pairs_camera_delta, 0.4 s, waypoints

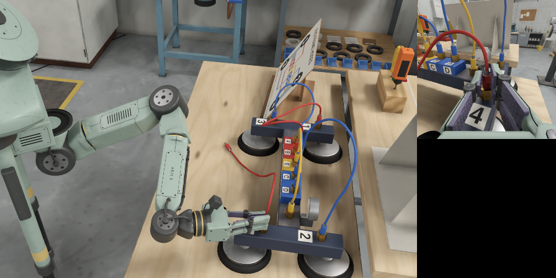R 133 204 1157, 98 -4 20, 18 60 -78, 13. Base. Camera 1023, 1 -78 -62

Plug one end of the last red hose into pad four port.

position x=-1 y=-1 z=+0 grip=+15 | base forward=+0 left=+0 turn_left=+0.0
